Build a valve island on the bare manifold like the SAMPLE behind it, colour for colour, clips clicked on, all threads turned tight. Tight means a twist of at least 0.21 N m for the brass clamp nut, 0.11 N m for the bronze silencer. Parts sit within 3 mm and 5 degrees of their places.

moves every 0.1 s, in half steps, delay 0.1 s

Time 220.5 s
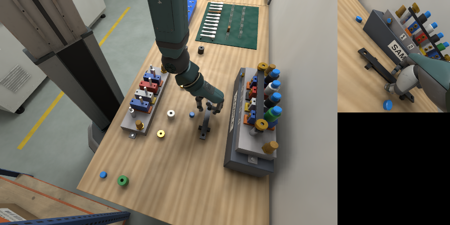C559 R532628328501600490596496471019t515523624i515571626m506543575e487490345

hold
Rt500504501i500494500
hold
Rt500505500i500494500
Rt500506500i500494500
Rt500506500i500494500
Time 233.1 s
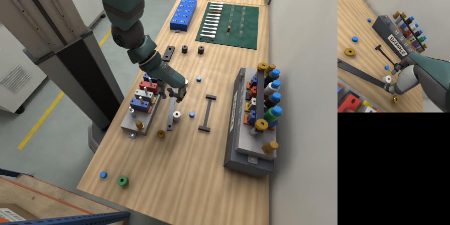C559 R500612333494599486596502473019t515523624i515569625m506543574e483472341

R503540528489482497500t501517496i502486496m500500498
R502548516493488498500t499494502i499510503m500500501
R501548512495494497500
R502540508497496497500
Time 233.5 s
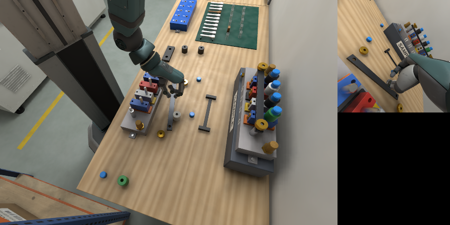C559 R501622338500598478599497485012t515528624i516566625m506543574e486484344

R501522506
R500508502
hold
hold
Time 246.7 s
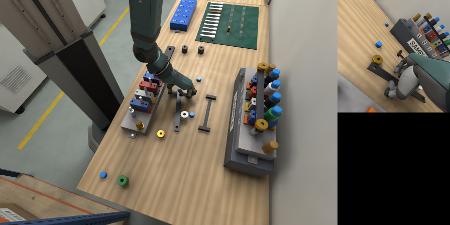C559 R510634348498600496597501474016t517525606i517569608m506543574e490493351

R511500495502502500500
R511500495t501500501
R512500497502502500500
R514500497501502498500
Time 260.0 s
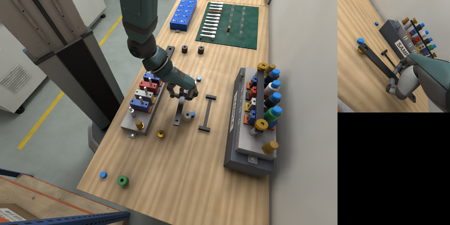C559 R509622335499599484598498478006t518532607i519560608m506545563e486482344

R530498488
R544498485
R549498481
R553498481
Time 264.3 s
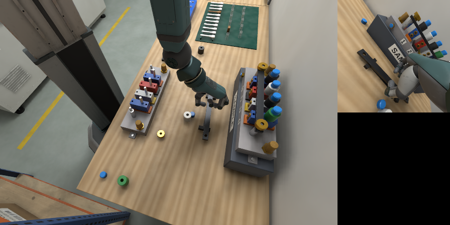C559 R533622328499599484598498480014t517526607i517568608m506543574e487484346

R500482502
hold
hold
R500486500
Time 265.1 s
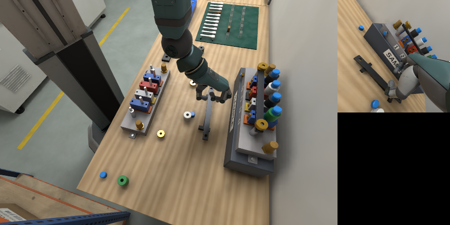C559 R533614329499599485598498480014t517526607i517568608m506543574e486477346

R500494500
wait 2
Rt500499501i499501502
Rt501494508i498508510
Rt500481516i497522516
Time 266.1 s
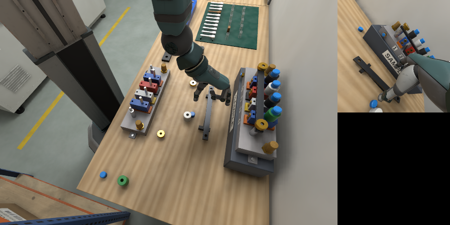C559 R533614329499599485598498480069t517489624i515603624m506543574e486476346

Ri500503499
hold
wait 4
R500520498t499510502i499490502
R499540496500500498500t499516502i499482502
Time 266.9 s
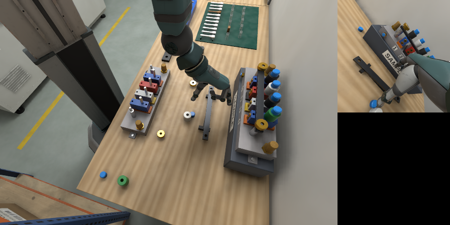C559 R533614329499599485598498480071t516488623i515605624m506543574e486477346

R497546497500502498500t500514501i500484501
R498540499t500510500i500489500
R500524500t500508499i500490499
R500510500500500498500t500510500i500489500
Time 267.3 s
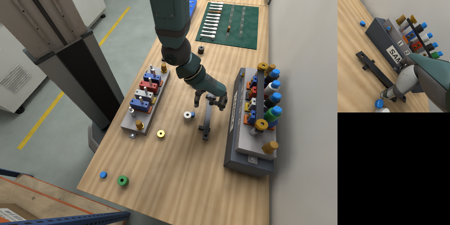C559 R533623328500599485598497479042t515507625i515583625m506543574e487485346

Rt500510500i500488500
Rt500510500i500495500
Rt500509500i500495500
Rt500501499i501494499
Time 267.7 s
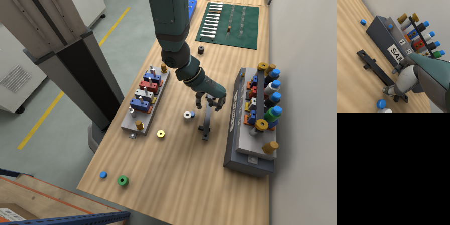C559 R533624328501599484598496479026t515517625i515574625m506543574e487486346

Rt501514497i502480496m500500498
Rt500506499i500495499m500501500
Rt500501500i499506501m500500501
R500508500
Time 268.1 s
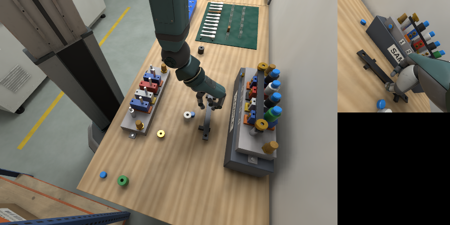C559 R533624328501599484598496479011t516527623i516563624m507544573e487486346

R500518500502502500500t500497501
R500522500
R500520500
hold
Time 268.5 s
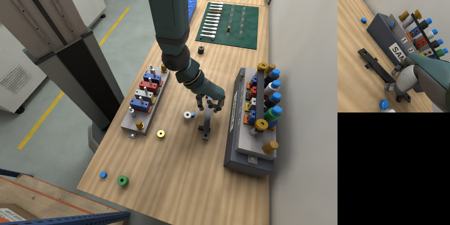C559 R533627328501599485598496478019t515523624i515571625m507543574e487490345

R498504500
hold
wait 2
Rt500505500i500496500
hold
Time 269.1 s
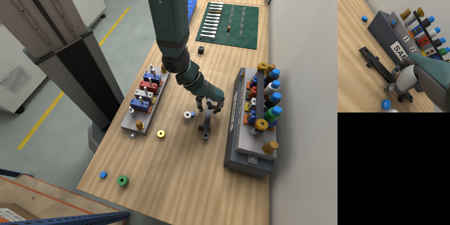C559 R533628328501599485598496478018t515524624i515570625m507543574e487490345

Rt500505500i500496500
Rt500504500i500496500
Rt500504500i500496500
Rt499504500i500496500
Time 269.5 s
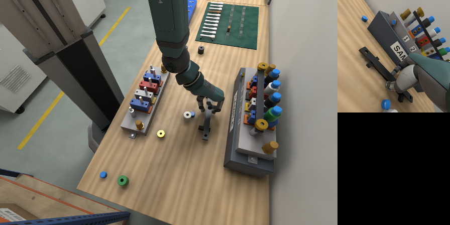C559 R533628328501599485598496478009t515530624i515565625m507543574e487490345

Rt499504500i500496500
Rt500504500i501495500
Rt500504500i500500499
Rt501507498i501492498m500500499
Rt502516494i503484494m500500497
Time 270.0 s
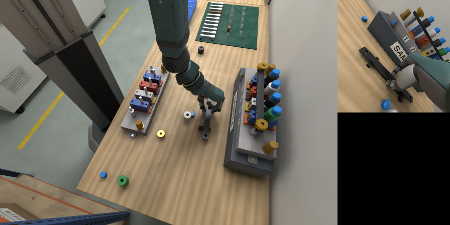C559 R533628328501599485598496478004t515534624i515562625m507543574e487490345

Rt503522491i504477491
Rm500500497
Rm500500497
Rm500500497
Rm500500497
hold
R498498500t502521492m500500497
R494486501
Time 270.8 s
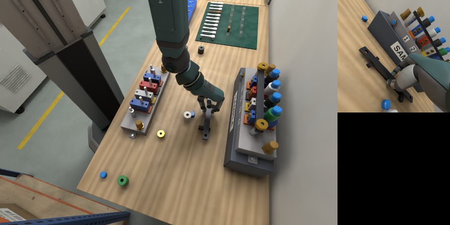C559 R533628328501599485598496478003t515535624i516562625m507543567e487490345

R484474504m500500497
R464466511
R443464519500502500500
R429464522m500501499
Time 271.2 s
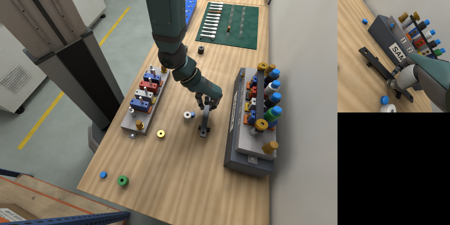C559 R526622331501599485597496478003t515535624i516561625m507543564e487483345

R425464521
R425464521
R425464521500502500500
R425464521500502500500
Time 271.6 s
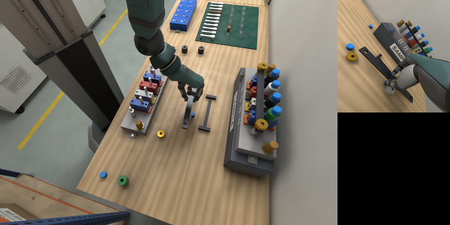C559 R510614335501599484597496477003t515535624i516561625m507544563e485475345

R423466521
R425466521500502500500
R425464521500502500500
R425464521500502502500
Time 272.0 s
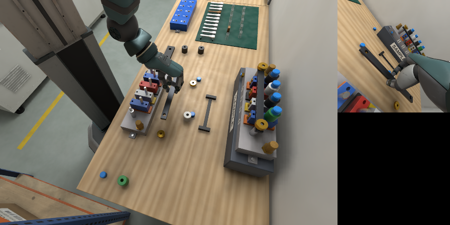C559 R496608339501599484597495475003t515535624i516561625m507544563e483470343

R425466521500504502500
R427476520500504500500
R431488521500504500500
R444506516
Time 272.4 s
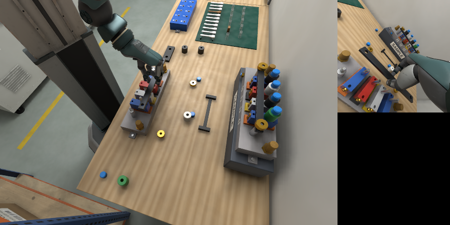C559 R481602344500599484596496473003t515535624i516561625m507544563e482470341

R461518510500502500500
R477524506
R486522503
R492514502500500500500
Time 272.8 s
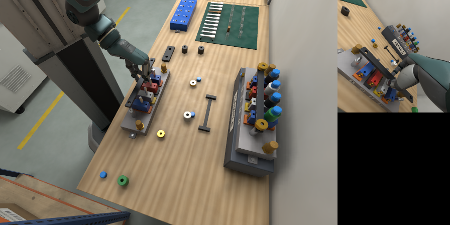C559 R474606346499599484596496471003t515535624i516561625m507544563e483478339

hold
hold
hold
hold
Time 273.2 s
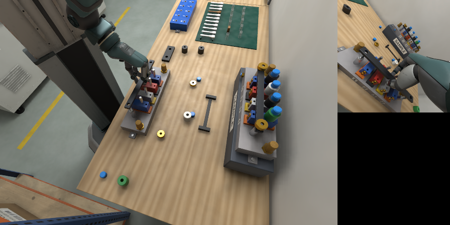C559 R473607346499599483596496471003t515535624i516561625m507544563e483479339

R500502498
R498504499499498502500
hold
hold
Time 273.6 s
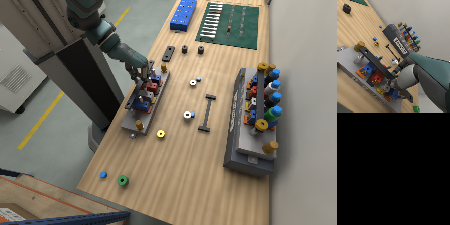C559 R473608346499599483596497472003t515535624i516561625m507544563e483479339

hold
hold
hold
hold
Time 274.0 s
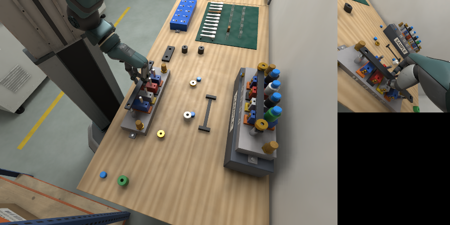C559 R473608346499599483596497472003t515535624i516561625m507544563e483479339

R500500500500500498500
R502504500
R502508500501502498500
R500510500
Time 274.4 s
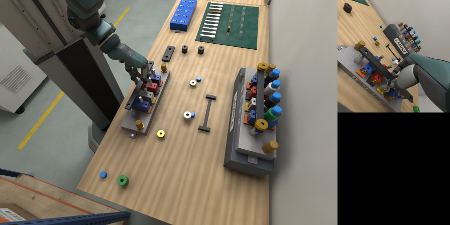C559 R473609346499598483596496472003t515535624i516561625m507544563e483481339

R498510500
R498510500
R500510500
R500510500
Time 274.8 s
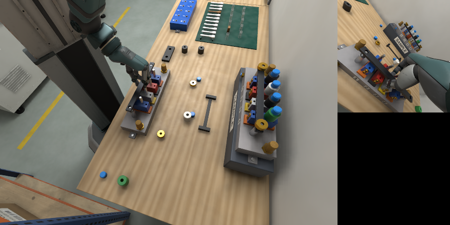C559 R473611346500599483596495471003t515535624i516561625m507544563e484484338

R500510500
R500510500
R500508500
R500504500
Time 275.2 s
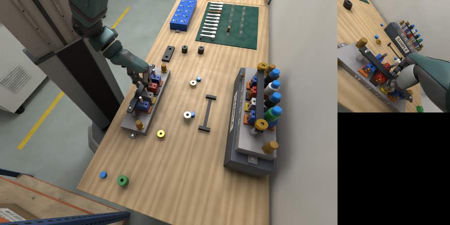C559 R473614346500599483596495471003t515535624i516561625m507544563e484486338

hold
hold
R498500500t501515495i502484495
Rt500505499i500495499
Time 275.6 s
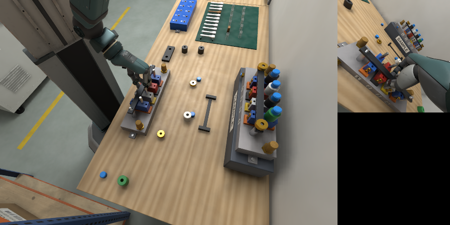C559 R473614346500599483596495471003t515535624i515562625m507544563e484487338

Rt500499500i500501500
R500500500t500497500i500503500
Rt500496500i500504500
hold
Rt500496500i500501500m500500502
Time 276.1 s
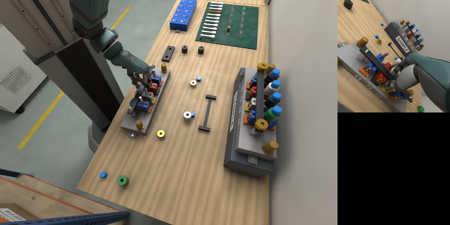C559 R473614346500599483596495471009t515531624i515566625m507544563e484487339

Rt500496500m500499506
Rm500498507
Ri500501500m500498505
Rm499499503
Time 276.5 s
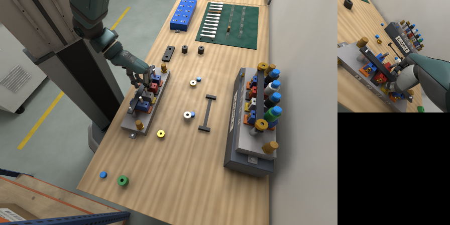C559 R473614346500599483596495471013t515527624i515567625m507543570e484487338

Rm499500502
R500496500m500500502
R500484502500498500500m500501502
R499470504
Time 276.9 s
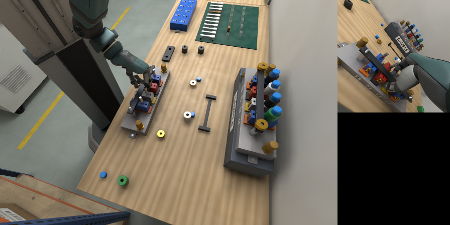C559 R473612346500599483596495472014t515526624i515568625m506542573e484485339

R500460506500498500500
R500458508500496500500m500501501
R500460506m500501501
R499468504
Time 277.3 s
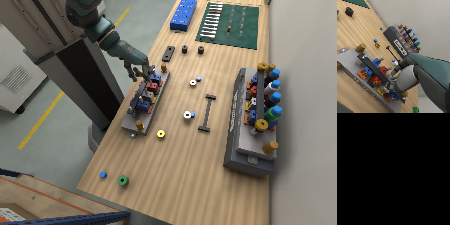C559 R473604348500599483596495474014t515526624i515568625m506543574e484477341

R500482502
hold
hold
hold
Rt500498501i500502501m500500502
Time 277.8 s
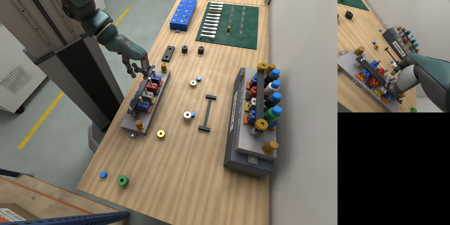C559 R473602348500599483596495474014t515526624i515568625m506544574e483474341

Rt500490502i500512502m499501512
Rt500476501i501523501m498516536
Rt501468499i504528499m497547547
Rt501472497i504523497m499558535
Ri505515497m500539514
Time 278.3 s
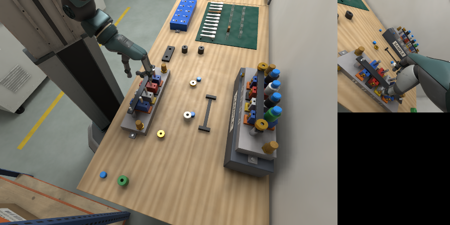C559 R473602348500599483596495474082t515494625i518598626m504584625e483474341

Rm501522500
Rm500509499
Rt499500500i500499500m500501499
R506490500500498500500t500511501i500484501m500488500
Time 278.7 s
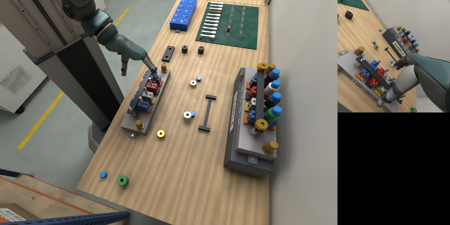C559 R473602348500599483596495474096t515488623i521605624m504604625e483474341

R517474502
R542472504504498499500t500514500i500487500m500488500
R575484504508498498500t500511500i500488500m500488500
R598498506510498498500t500513500i500487500m500488500
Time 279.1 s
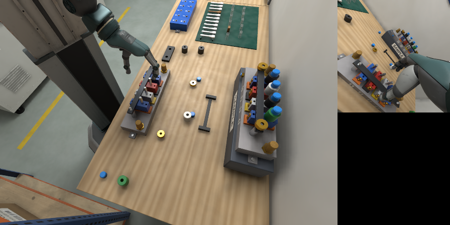C559 R482598349501599486597495475068t515504624i521586625m504588625e483465346

R608508510512498497500t500514500i500489500m500488500
R605520515512500499500t500511500i500495500m500495500
R600534520514502499500t500503500i500498500m500495500
R589550527514504499500t500502500
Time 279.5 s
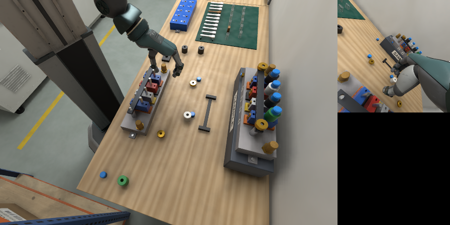C559 R501601351502600493597496475045t515517624i521576625m504578625e485463354

R580564531516506498500t500503500i500496500
R567572539516508498500t501515498i499489499m500495499
R552574545516508498500t500505499i500497499m500498499
R532566537512506499500t500497500i500504500m500501500
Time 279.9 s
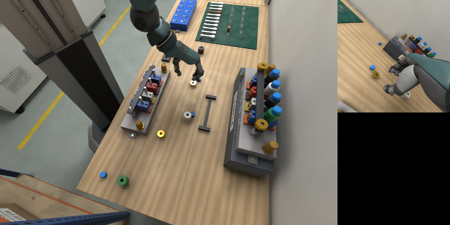C559 R517615358503600505596499471031t516525624i521569625m504573625e491476361

R516552523508504500500
R505532511
R501514504
hold
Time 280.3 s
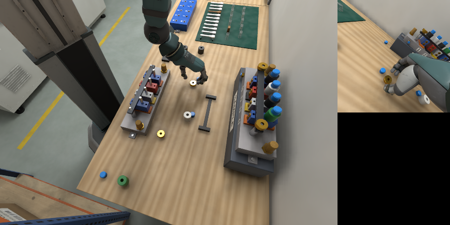C559 R520624363503599510595501468041t515519624i521575625m504575625e492484363

hold
hold
R502500501496494501500
R504504501492488502500
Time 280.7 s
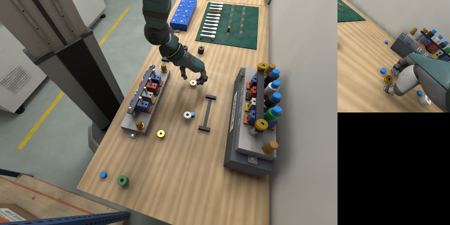C559 R520624363502600509595500470041t515519624i521575625m504575625e492484363

R505508503488482503500
R505512503486480503500
R504518501490486502500
R502524501496492501500
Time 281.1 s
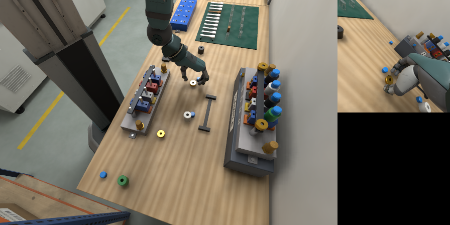C559 R521628363500600501598500482041t515519624i521575625m504575625e493486364

R500518500
hold
R500500500500500500500
hold
Rt500505500i500496500m500495500
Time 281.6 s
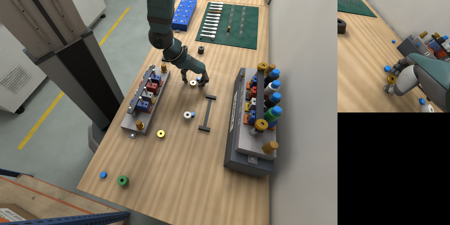C559 R522629363500600500598501483041t515519624i521575625m504575625e493488364

hold
Ri500496500m500495500
Rt500504500i500496500m500495500
Ri500496500m500495500
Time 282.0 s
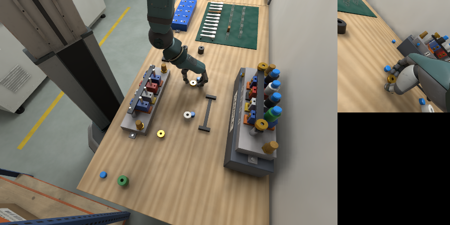C559 R522629363500600500598501483029t516525624i521569625m504568625e493488364

Rt500503500i500496500m500495500
Rt499503500i500496500m500495500
Rt499504500i500496500m500498500
Rt500499500i500496500m500501500
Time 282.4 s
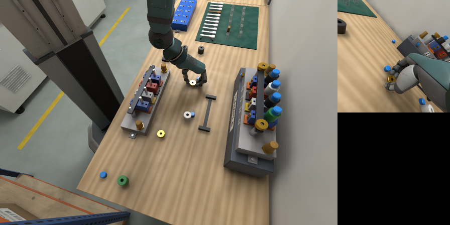C559 R522629363500600500598501483023t515526624i521565625m504565626e493488364

Ri500496500
Rt500502500i501500500m500499500
Rt500509498i500498499m500497499
Rt501512498i500496499m500496499
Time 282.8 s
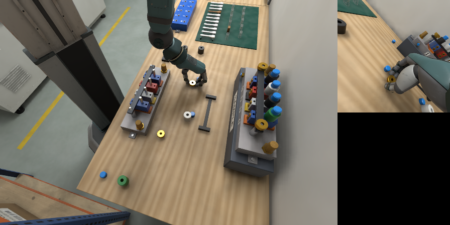C559 R521629363500600500598501483022t515527624i521563625m504565626e493488364

Rt501509498
Rt500509498i499495498m500496498
Rt500510498i499493498m500495498
hold
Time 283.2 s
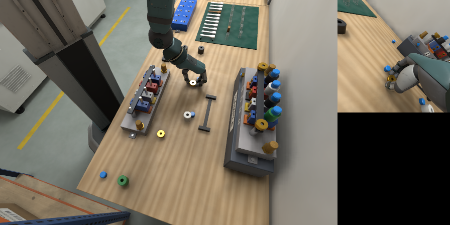C559 R522629363500600500598501483021t515528624i521563625m504565625e493488364

Rt501511497
hold
R500496500t501512497
R498480500i500493498
